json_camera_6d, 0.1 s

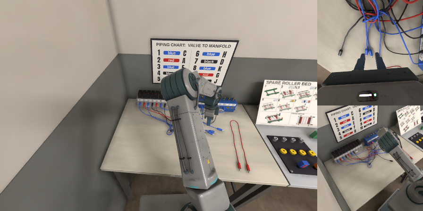R 314 101 822, 15 78 60, 41 -60 68, 30. Base. Camera 707, 0 -75 -66
{"arm": {"position": [0.314, 0.101, 0.822], "rotation": [-0.897, -0.146, 0.416, 0.415, -0.603, 0.681], "gripper": 0.030}, "base": [0.000, 0.000, 0.000]}

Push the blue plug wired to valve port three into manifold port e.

{"arm": {"position": [0.327, 0.122, 0.813], "rotation": [-0.812, -0.222, 0.540, 0.562, -0.547, 0.620], "gripper": 0.030}, "base": [0.000, 0.000, 0.000]}
